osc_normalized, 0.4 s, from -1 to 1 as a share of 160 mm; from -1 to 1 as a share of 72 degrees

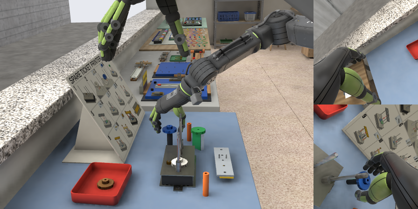R 531 -417 70, -2 -27 -96, 100 -6 0, 53, tips 15 13 124, 21 81 126, 4 80 125, -12 81 122, -28 83 109. L 551 66 410, 0 0 -100, -100 0 0, 96, tips 15 12 123, 21 -106 124, 4 -106 125, -13 -107 122, -28 -104 102. Base. Camera 503 619 513, 6 -94 -33, -100 -5 -3

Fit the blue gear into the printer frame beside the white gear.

[0.000, 0.000, 0.000, 0.000, 0.000, 0.000, 0.22, 0.000, 0.033, 0.000, 0.000, -0.045, 0.000, 0.000, -0.042, 0.000, 0.000, -0.041, 0.000, 0.000, -0.039, 0.000, 0.000, 0.000, 0.000, 0.000, 0.000, 0.000, -1.00, 0.000, 0.000, 0.000, 0.000, 0.000, 0.000, 0.000, 0.000, 0.000, 0.000, 0.000, 0.000, 0.000, 0.000, 0.000, 0.000, 0.000, 0.000]
